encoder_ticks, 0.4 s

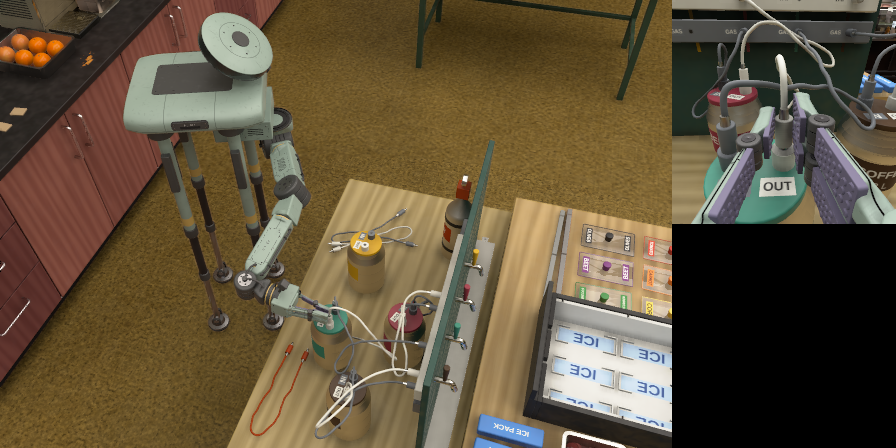R joints 74 105 115 48 147 92 -98, 379 -779 260, 91 -41 -9, -41 -91 0, 15. Torso joints 539. Base. Camera 433 -1836 1822, 0 67 -75, 100 -4 -4
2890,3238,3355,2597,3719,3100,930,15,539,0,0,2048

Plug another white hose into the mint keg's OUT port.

2891,3224,3348,2586,3705,3091,935,0,538,0,0,2048
